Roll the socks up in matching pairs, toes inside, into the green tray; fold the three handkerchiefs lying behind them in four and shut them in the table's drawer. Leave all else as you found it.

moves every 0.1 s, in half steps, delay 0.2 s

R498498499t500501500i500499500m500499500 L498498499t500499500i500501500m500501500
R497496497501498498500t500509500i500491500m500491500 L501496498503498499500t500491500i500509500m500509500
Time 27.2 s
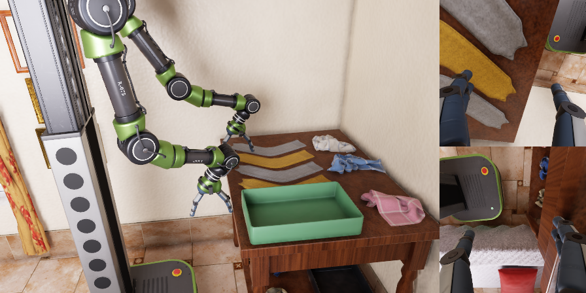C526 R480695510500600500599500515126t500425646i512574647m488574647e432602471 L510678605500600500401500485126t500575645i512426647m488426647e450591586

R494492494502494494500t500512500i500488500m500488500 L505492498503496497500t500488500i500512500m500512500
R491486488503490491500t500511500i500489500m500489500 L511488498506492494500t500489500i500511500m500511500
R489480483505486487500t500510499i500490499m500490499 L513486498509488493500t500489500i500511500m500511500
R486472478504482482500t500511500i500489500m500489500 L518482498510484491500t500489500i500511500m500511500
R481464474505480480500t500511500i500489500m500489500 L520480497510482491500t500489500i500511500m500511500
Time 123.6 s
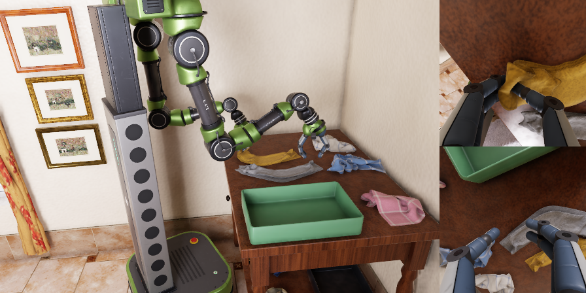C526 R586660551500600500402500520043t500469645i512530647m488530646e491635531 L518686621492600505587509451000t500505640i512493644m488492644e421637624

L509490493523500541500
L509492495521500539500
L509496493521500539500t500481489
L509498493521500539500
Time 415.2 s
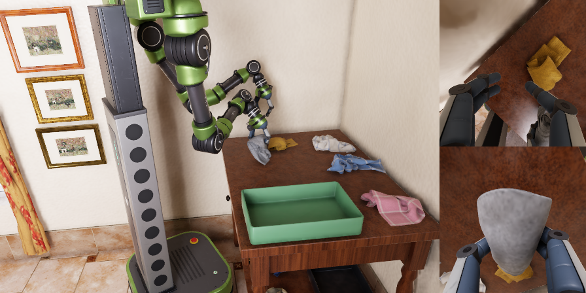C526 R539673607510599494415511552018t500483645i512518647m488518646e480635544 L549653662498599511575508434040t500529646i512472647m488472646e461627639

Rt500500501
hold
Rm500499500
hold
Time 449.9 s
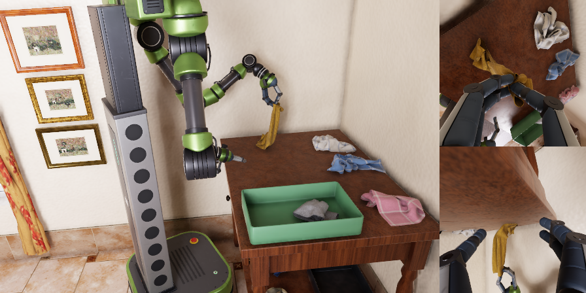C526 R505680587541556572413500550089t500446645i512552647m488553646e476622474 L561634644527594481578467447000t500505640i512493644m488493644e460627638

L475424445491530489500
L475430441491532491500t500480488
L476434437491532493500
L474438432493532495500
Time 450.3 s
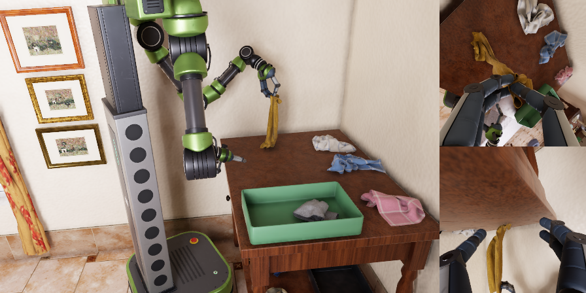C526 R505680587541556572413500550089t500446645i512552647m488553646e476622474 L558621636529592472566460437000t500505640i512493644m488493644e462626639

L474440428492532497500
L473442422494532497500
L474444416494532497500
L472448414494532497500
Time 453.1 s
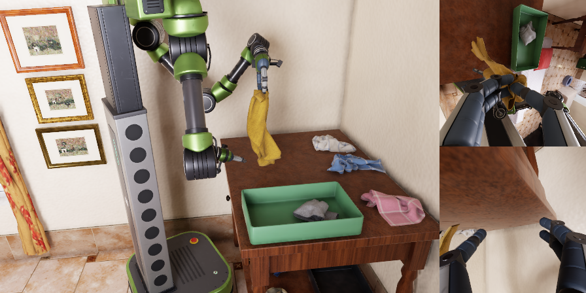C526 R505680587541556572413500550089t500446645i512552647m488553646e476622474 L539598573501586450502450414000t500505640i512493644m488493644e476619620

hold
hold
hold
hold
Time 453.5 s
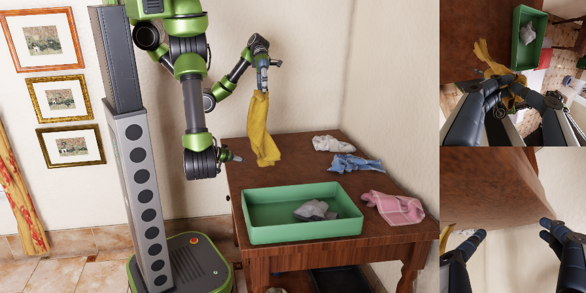C526 R505680587541556572413500550089t500446645i512552647m488553646e476622474 L539598573501586450502450414000t500505640i512493644m488493644e476619620

hold
hold
hold
hold
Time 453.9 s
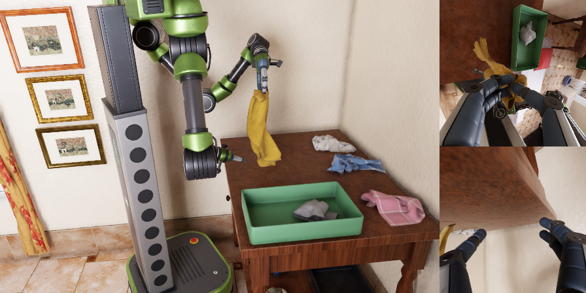C526 R505680587541556572413500550089t500446645i512552647m488553646e476622474 L539598573501586450502450414000t500505640i512493644m488493644e476619620

hold
L497506490
L497514477
L496524469
L496532469
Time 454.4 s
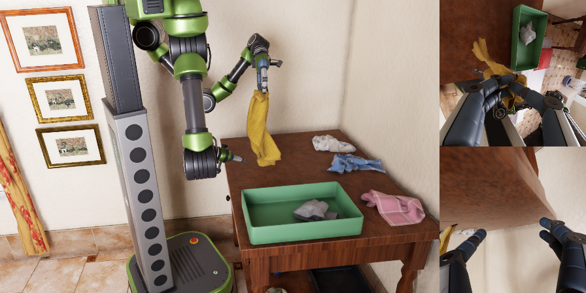C526 R505680587541556572413500550089t500446645i512552647m488553646e476622474 L539598573501586450502450414000t500505640i512493644m488493644e476619620

L494538487500498498500
L493542509
L491546539
L491550561
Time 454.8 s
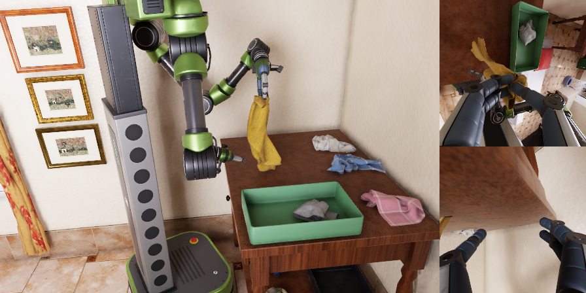C526 R505680587541556572413500550089t500446645i512552647m488553646e476622474 L539603568501586450502450414000t500505640i512493644m488493644e474620618

L490552569504500500500
L490552569506500501500
L490552565508500501500
L490552563508500499500
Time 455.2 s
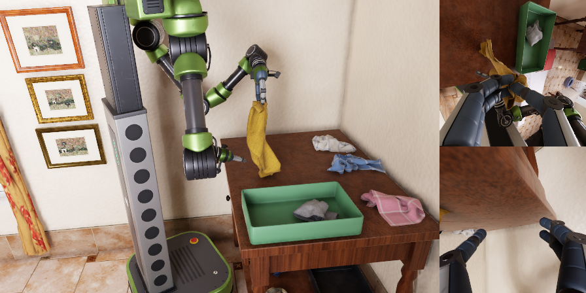C526 R505680587541556572413500550089t500446645i512552647m488553646e476622474 L538611577502587450502450413000t500505640i512493644m488493644e468624622

L490554563508500499500
L491556561510502499500
L492556562510500501500
L492556562510500501500
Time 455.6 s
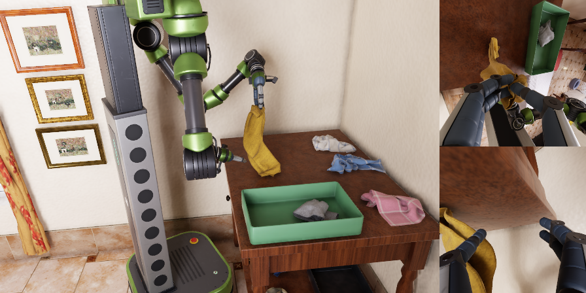C526 R505680587541556572413500550089t500446645i512552647m488553646e476622474 L536620587502589454502454411000t500505640i512493644m488493644e464626625

L492554562508500501500
L492556562508500499500
L491556559508500499500
L493556560510500499500
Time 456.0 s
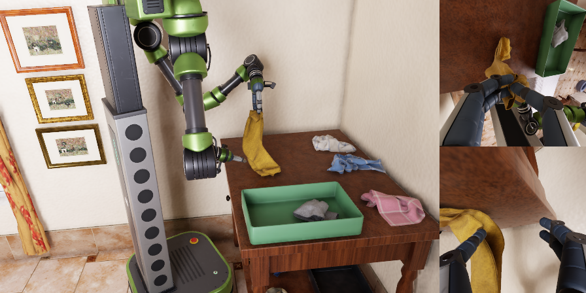C526 R505680587541556572413500550089t500446645i512552647m488553646e476622474 L536629596501591458502458409000t500505640i512493644m488493644e461628628

L493556560512500501500
L493556560512500501500
L493556560514500500500
L493556560514500500500
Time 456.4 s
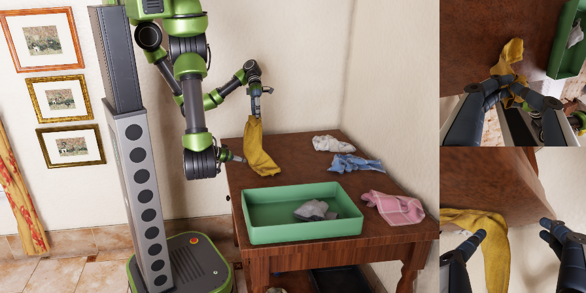C526 R505680587541556572413500550089t500446645i512552647m488553646e476622474 L535638606501593463503463407000t500505640i512493644m488493644e457629630

L493556558516500500500
L493558558516500500500
L493558558516500500500
L493558558516500500500
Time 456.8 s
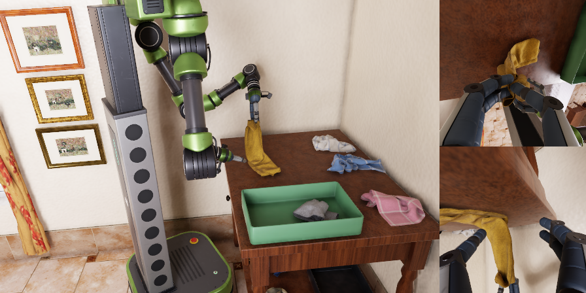C526 R505680587541556572413500550089t500446645i512552647m488553646e476622474 L534647615501595470503470405000t500504640i512493644m488493644e455630631

L493558558514500500500
L493558558514500500500
L493558558514502500500
L495558558516502500500
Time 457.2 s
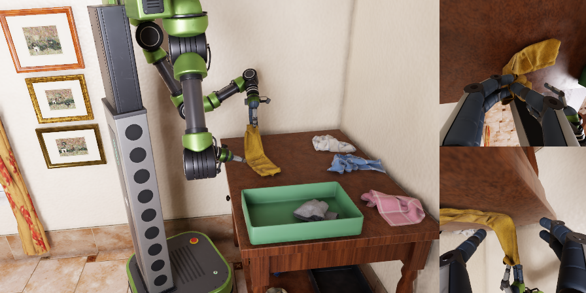C526 R505680587541556572413500550089t500446645i512552647m488553646e476622474 L534656624501597477503477403000t500504640i512493644m488493644e453631632

L495558560518500500500
L495558560520500500500
L493558560520500500500
L492560562522500501500
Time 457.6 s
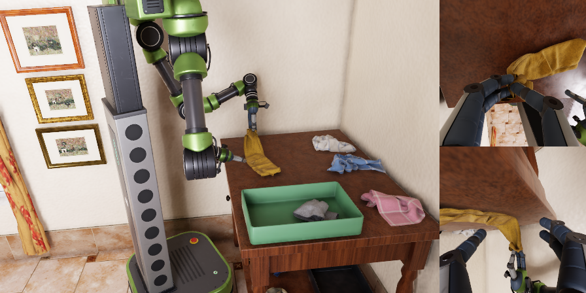C526 R505680587541556572413500550089t500446645i512552647m488553646e476622474 L533665633501599485502485401000t500504640i512493644m488493644e452631633

L492560562522500501500
L494560562524500501500
L494558562524500501500
L495556560524500501500
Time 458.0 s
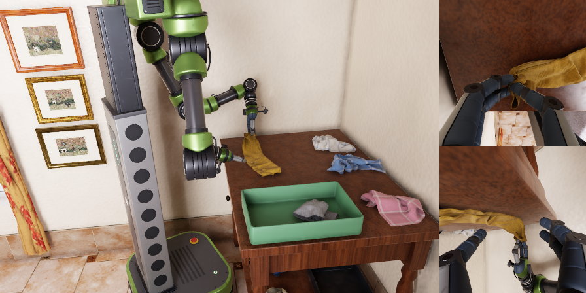C526 R505680587541556572413500550089t500446645i512552647m488553646e476622474 L532675643500600496502496400000t500504640i512493644m488493644e451631634

L495550556524500499500
L496544550524500499500
L495538542524500499500
L496530534522500501500
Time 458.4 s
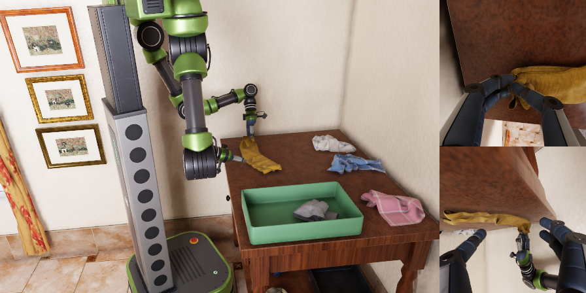C526 R505680587541556572413500550089t500446645i512552647m488553646e476622474 L532683652500600509502509400000t500504640i512493644m488493644e451631635

L497522524520500500500
L498514518516500500500
L499508510512500499500
hold
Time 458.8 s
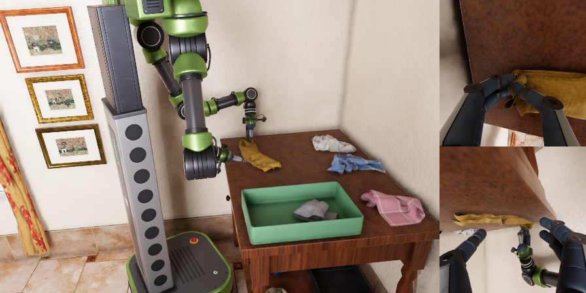C526 R505680587541556572413500550089t500446645i512552647m488553646e476622474 L532688658499598520502520402000t500504640i512493644m488493644e450632635

hold
hold
hold
L500498504496500500500t500483490i500516492m500516492
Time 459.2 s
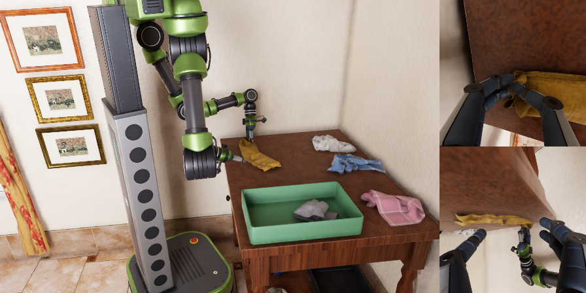C526 R505680587541556572413500550089t500446645i512552647m488553646e476622474 L532689659500597524502524403000t500504640i512493644m488493644e450632634

L499496508492500501500t500495498i500506497m500506497
L499494512488500501500t500510504i500493502m500493502
L499494512488500501500t500514505i500490502m500490502
L497492510486500500500t500521505i500484502m500484502
L497486508488500499500t500510503i500492502m500492502
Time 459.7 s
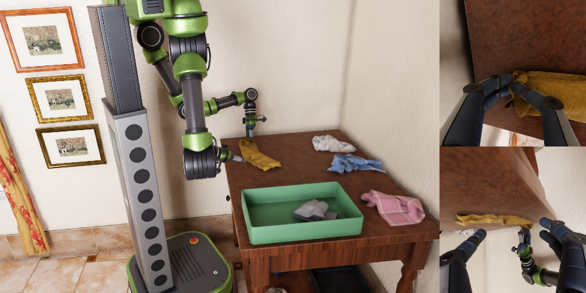C526 R505680587541556572413500550089t500446645i512552647m488553646e476622474 L532689660499598520502520402001t500508642i512490645m488490645e451631635

L497476506488500499500t500509501i500490501m500491501
L498468502488500499500t500503500i500496500m500496500
L499462492490498499500t500506500i500493500m500493500
L498460480492496499500
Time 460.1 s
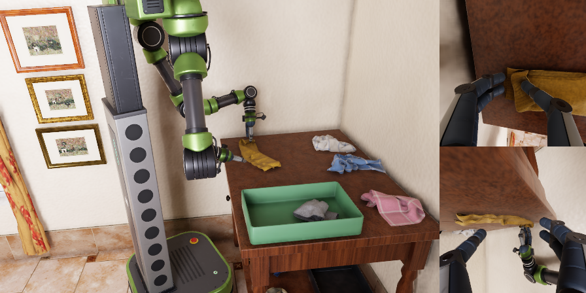C526 R505680587541556572413500550089t500446645i512552647m488553646e476622474 L532687661500599514502514401029t500524646i512478647m488478647e452631637

L499456462492492499500
L501454446492490499500
L504462432492488499500
L507472422494486499500
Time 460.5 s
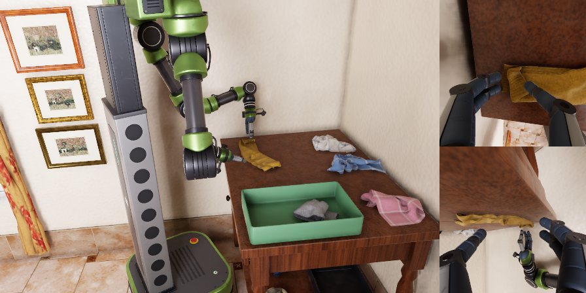C526 R505680587541556572413500550089t500446645i512552647m488553646e476622474 L532680658500600509505509401039t500528646i512473647m488472647e452631637

L511484413496484500500
L513490407496484500500
L514492403496484500500
L516492399496484500500
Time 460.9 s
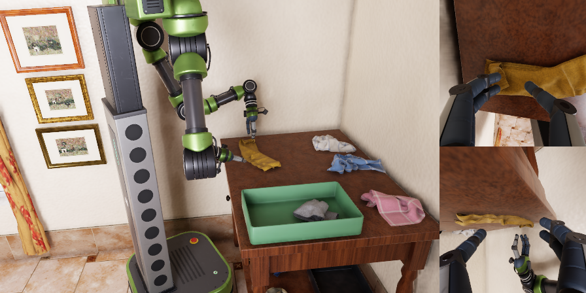C526 R505680587541556572413500550089t500446645i512552647m488553646e476622474 L533676646500600506512506401039t500529646i512472647m488472647e450632634

L516494399496482500500
L519494397496482500500
L519496397494482499500
L521496398494484499500
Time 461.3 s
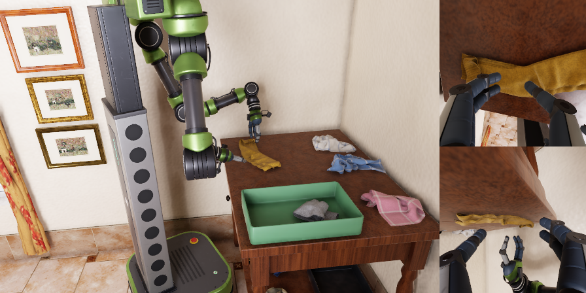C526 R505680587541556572413500550089t500446645i512552647m488553646e476622474 L536675630499600505521505402039t500529646i512472647m488472647e449633629

L520498400494484497500
L522502402496484498500
L522508406496482498500
L523514408498482498500
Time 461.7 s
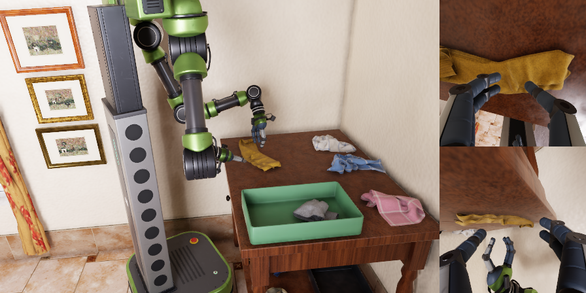C526 R505680587541556572413500550089t500446645i512552647m488553646e476622474 L539675614499600502530502405039t500529646i512472647m488472647e449633626

L525520410496482498500
L527522415496484498500
L525522428498486498500
L519518444498488500500
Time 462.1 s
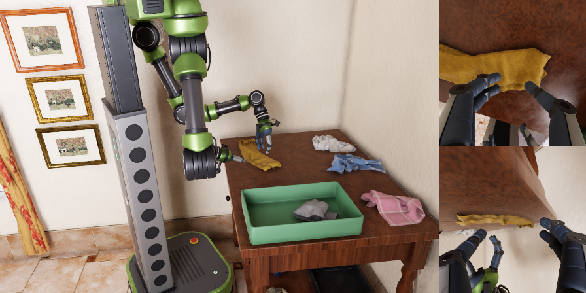C526 R505680587541556572413500550089t500446645i512552647m488553646e476622474 L543677600499600501539501408039t500529646i512472647m488472647e451632622

L512512465
L504506480
hold
hold
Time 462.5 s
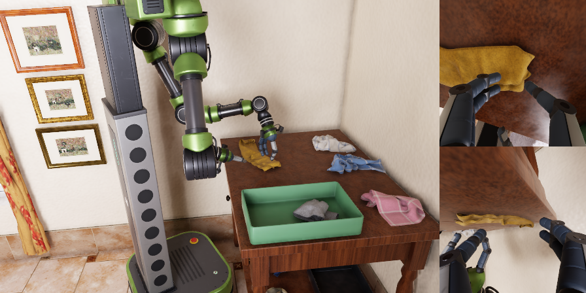C526 R505680587541556572413500550089t500446645i512552647m488553646e476622474 L547680591499600500544501410039t500529646i512472647m488472647e454631619

hold
hold
L501502512498500498500t500501500i500499500
L501508522
L502514532498500498500
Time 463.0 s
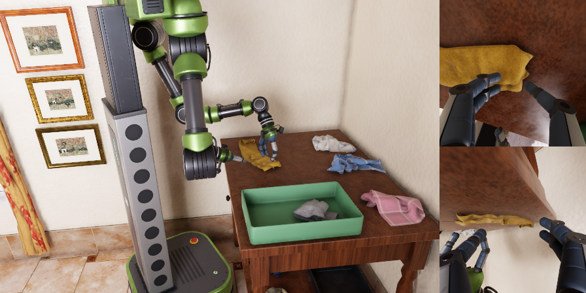C526 R505680587541556572413500550089t500446645i512552647m488553646e476622474 L547681591499600500545500411039t500529646i512472647m488472647e454631619

L502520534498502498500
L501528528496502498500
L499532522496500498500
L498536514496500498500
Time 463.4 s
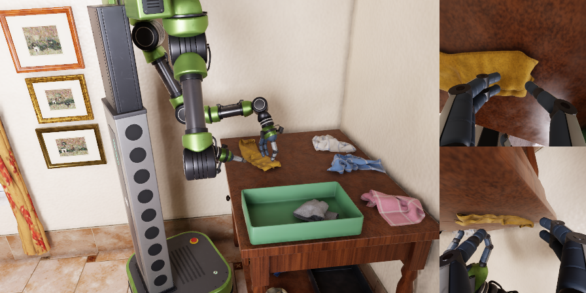C526 R505680587541556572413500550089t500446645i512552647m488553646e476622474 L547683595501600499544499410040t500529646i512472647m488472647e453631620

L497534510
L497526506498500498500
hold
hold
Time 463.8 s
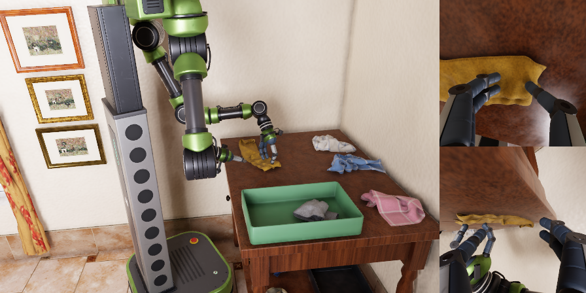C526 R505680587541556572413500550089t500446645i512552647m488553646e476622474 L548688597502600497544497410040t500529646i512472647m488472647e453631621

hold
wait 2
L498500500
L498504500
L498506500
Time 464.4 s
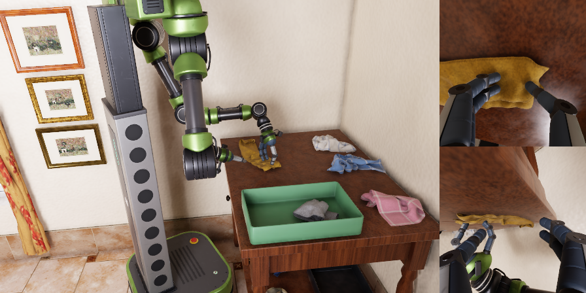C526 R505680587541556572413500550089t500446645i512552647m488553646e476622474 L548690597502600497544496410041t500529646i512472647m488472647e452632621

L498508500
L498506500
L498506500t500500499
hold
